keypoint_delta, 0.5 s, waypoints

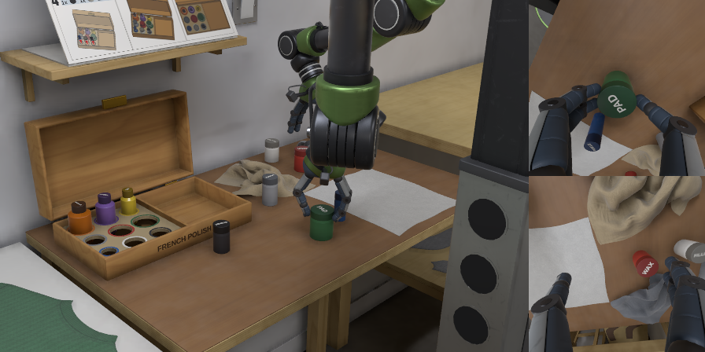R 132 582 1663, 0 100 0, -64 0 77, 126, tips 0 -75 146, 12 74 147, -12 74 147. L 133 645 1338, 1 100 5, -99 0 17, 47, tips 0 33 146, 12 -30 147, -12 -31 147. Base. Camera 1527, 0 39 92, 100 -1 0

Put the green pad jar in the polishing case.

R500500500500500500500500500 L499501500518500497482500503t500483495i500512497m500513498
